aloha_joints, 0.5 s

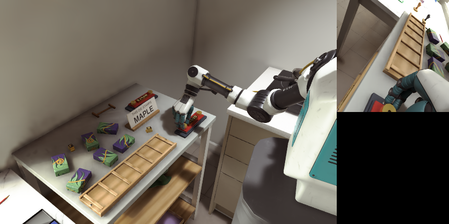R joints 25 30 75 64 -97 -78, 464 -355 909, -2 -1 -100, 24 97 -2, 25, tips 15 26 124, 24 67 126, 7 67 126, -10 40 66, -21 39 59. Torso joints 462. Base. Camera 144 562 1654, 33 -75 -58, -90 -43 4
[0.438, 0.528, 1.304, 1.111, -1.686, -1.359, 0.27, 0.015, 0.026, 0.124, 0.024, 0.067, 0.126, 0.007, 0.067, 0.126, -0.010, 0.040, 0.066, -0.021, 0.039, 0.059, 0.462, 0.000, 0.000, 0.000]

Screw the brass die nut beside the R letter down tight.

[0.301, 0.571, 1.470, 1.112, -1.490, -1.047, 0.04, 0.016, 0.042, 0.120, 0.023, 0.057, 0.123, 0.006, 0.057, 0.123, -0.010, 0.040, 0.063, -0.021, 0.039, 0.057, 0.462, 0.000, 0.000, 0.000]
